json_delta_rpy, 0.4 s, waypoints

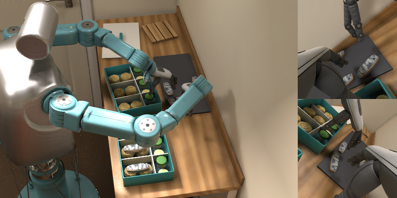R 584 -299 117, 0 0 -100, 36 93 0, 96, tips 15 -11 123, 21 105 124, 4 105 125. L 560 -153 94, 0 0 -100, -98 18 0, 96, tips 15 12 123, 21 -101 126, 4 -105 125. Base. Camera -208 -1239 1386, 38 59 -71, 84 -54 0

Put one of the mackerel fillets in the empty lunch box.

{"right": {"position": {"x": -0.2, "y": -1.1, "z": -0.6}, "thumb": {"thumb_x": 0.0, "thumb_y": 0.5, "thumb_z": 0.6}, "index": {"index_x": -0.1, "index_y": 0.5, "index_z": 0.2}, "middle": {"middle_x": 0.1, "middle_y": -0.5, "middle_z": 0.1}}, "left": {"position": {"x": 0.2, "y": -0.6, "z": -0.4}, "thumb": {"thumb_x": -0.1, "thumb_y": 0.1, "thumb_z": 0.5}, "index": {"index_x": 0.2, "index_y": -3.8, "index_z": -1.4}, "middle": {"middle_x": 0.0, "middle_y": -0.2, "middle_z": 0.0}}, "base": {"forward": 55.5, "left": 81.5, "turn_left": -3.6}}
